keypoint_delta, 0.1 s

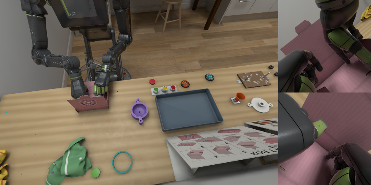R -308 736 396, 1 100 -2, 19 -2 -98, 67, tips 17 -11 122, 16 99 125, 6 44 74, -10 40 66, -21 39 60. L -230 720 407, -10 81 -57, 14 58 80, 36, tips 15 -12 112, 15 -82 113, 6 -43 74, -10 -40 66, -21 -39 60. Base. Camera 749, 0 86 51, 100 0 0

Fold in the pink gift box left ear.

R500507501501499487496501516t502503501i501492502m500500501r500500500l500500500 L501501487509497494519502501t500500500i500500500m500500500r500500500l500500500 B500500500
